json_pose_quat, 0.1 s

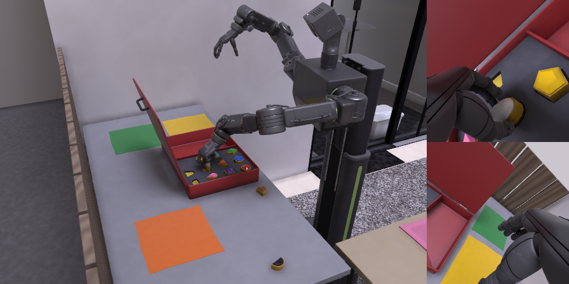R 353 -381 437, 0 0 -100, 100 0 0, 81, tips 13 -10 103, 18 89 104, 3 89 105, -11 90 102, -24 88 86. L 551 -50 73, 0 0 -100, -99 -13 0, 24, tips 13 -20 104, 20 -56 105, 6 -56 105, -9 -36 47, -18 -35 43. Base. Camera 860 1223 951, -22 -83 -51, -96 27 -2
{"right": {"position": [0.353, -0.381, 0.437], "rotation": [0.001, -0.707, -0.707, 0.000], "gripper": 0.081, "thumb": [0.013, -0.010, 0.103], "index": [0.018, 0.089, 0.104], "middle": [0.003, 0.089, 0.105], "ring": [-0.011, 0.090, 0.102], "little": [-0.024, 0.088, 0.086]}, "left": {"position": [0.551, -0.050, 0.073], "rotation": [0.002, -0.750, 0.661, -0.001], "gripper": 0.024, "thumb": [0.013, -0.020, 0.104], "index": [0.020, -0.056, 0.105], "middle": [0.006, -0.056, 0.105], "ring": [-0.009, -0.036, 0.047], "little": [-0.018, -0.035, 0.043]}, "base": [0.000, 0.000, 0.000]}

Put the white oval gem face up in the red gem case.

{"left": {"position": [0.550, -0.048, 0.073], "gripper": 0.009, "thumb": [0.014, -0.035, 0.100], "index": [0.019, -0.049, 0.103], "middle": [0.005, -0.049, 0.102]}}
